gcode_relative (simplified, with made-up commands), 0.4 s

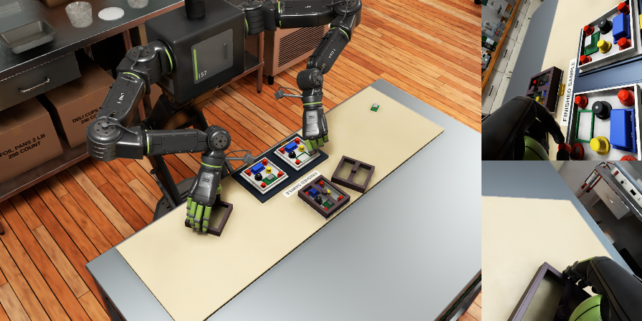R 447 -295 38, -1 0 -100, 50 -87 0, 96, tips 15 -13 123, 21 106 124, 4 106 125, -13 106 122, -28 100 105. L 471 109 54, 21 17 -96, -65 76 0, 2, tips 17 -34 106, 18 -57 108, 7 -45 64, -10 -42 57, -21 -41 52. Base. Camera 1146 -780 1122, -53 45 -72, 65 76 0

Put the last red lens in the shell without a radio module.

T1 G91 G1 X-0.1 Y0.4 Z0.2 A0.0 B0.0 C0.0 S89.0
T2 G91 G1 X1.1 Y1.5 Z0.2 A0.0 B0.0 C0.0 S0.0
